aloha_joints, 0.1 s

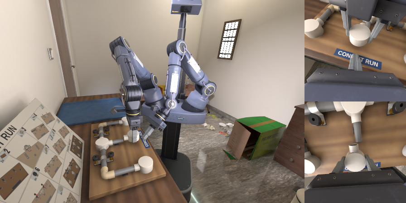R joints 6 42 18 98 -41 53 -86, 484 -168 62, 0 -1 -100, -85 -53 0, 59. L joints -65 65 -35 117 -26 -31 35, 439 -117 35, 52 -49 -70, -67 -74 1, 0. Torso joints 533. Base. Camera 1032 40 478, -91 -19 -36, -22 97 4
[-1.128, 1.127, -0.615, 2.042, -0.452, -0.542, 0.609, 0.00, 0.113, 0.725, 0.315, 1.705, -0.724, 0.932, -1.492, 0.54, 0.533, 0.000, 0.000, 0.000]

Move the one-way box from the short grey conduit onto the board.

[-1.110, 1.152, -0.598, 2.027, -0.467, -0.513, 0.618, 0.00, 0.086, 0.815, 0.320, 1.531, -0.709, 1.010, -1.535, 0.45, 0.532, 0.000, 0.000, 0.000]
